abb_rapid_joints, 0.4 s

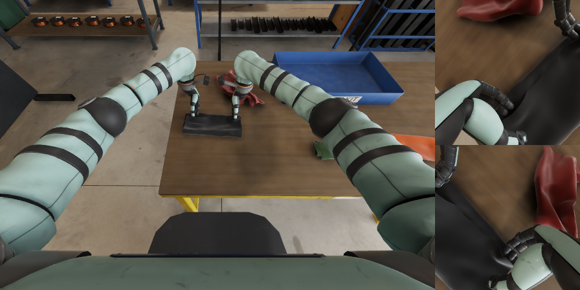R joints 71 21 -56 51 100 -105 78, 544 -69 47, -61 8 -79, 79 -4 -62, 36, tips 13 15 105, 17 64 105, 3 64 105. L joints 71 20 -53 47 99 -106 64, 554 92 48, -62 2 -79, -78 8 62, 36, tips 12 -14 104, 18 -63 105, 3 -63 105. Torso joints 302. Base. Head 0 55. Camera 101 0 556, 51 0 -86, 0 -100 0
T_ROB_R: MoveAbsJ [71.0,20.5,-55.9,51.4,100.3,-105.0,77.6], vmax, fine, tool0;
T_ROB_R: g_MoveTo 36.3;
T_ROB_R: Set_thumb [12.6,14.8,104.6];
T_ROB_R: Set_index [17.4,63.8,104.9];
T_ROB_R: Set_middle [3.3,63.6,105.4];
T_ROB_L: MoveAbsJ [71.1,20.0,-52.8,46.8,98.7,-106.0,64.4], vmax, fine, tool0;
T_ROB_L: g_MoveTo 36.3;
T_ROB_L: Set_thumb [12.2,-14.5,103.9];
T_ROB_L: Set_index [17.7,-63.4,105.3];
T_ROB_L: Set_middle [3.1,-63.4,104.9];
Set_torso [302.1];
Set_base [0.0,0.0,0.0];
Set_head [0.0,55.0];

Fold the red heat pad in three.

T_ROB_R: MoveAbsJ [75.6,17.7,-54.2,41.6,101.2,-105.8,72.5], vmax, fine, tool0;
T_ROB_R: g_MoveTo 36.5;
T_ROB_R: Set_thumb [12.7,14.7,104.6];
T_ROB_R: Set_index [17.3,63.8,104.9];
T_ROB_R: Set_middle [3.4,63.8,104.8];
T_ROB_L: MoveAbsJ [76.9,15.8,-51.3,34.1,98.8,-105.7,57.9], vmax, fine, tool0;
T_ROB_L: g_MoveTo 36.2;
T_ROB_L: Set_thumb [12.3,-14.6,103.9];
T_ROB_L: Set_index [17.6,-63.1,105.3];
T_ROB_L: Set_middle [3.1,-63.5,104.8];
